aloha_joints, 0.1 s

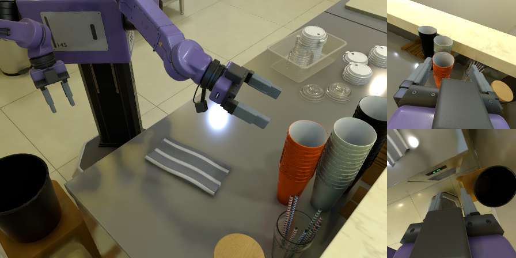R joints 121 30 76 124 72 78 -140, 407 3 153, 32 21 -92, 53 -85 0, 45. L joints 139 -14 -39 83 -41 -31 101, 625 560 331, 39 87 -31, 91 -41 0, 94. Torso joints 656. Camera 1172 397 816, -70 0 -71, 1 100 -1
[2.428, -0.246, -0.688, 1.450, -0.707, -0.546, 1.763, 1.00, 2.117, 0.530, 1.332, 2.164, 1.259, 1.364, -2.448, 0.48, 0.656]

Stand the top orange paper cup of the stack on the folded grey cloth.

[2.401, -0.227, -0.708, 1.414, -0.714, -0.537, 1.764, 1.00, 2.118, 0.530, 1.332, 2.165, 1.259, 1.365, -2.449, 0.48, 0.656]
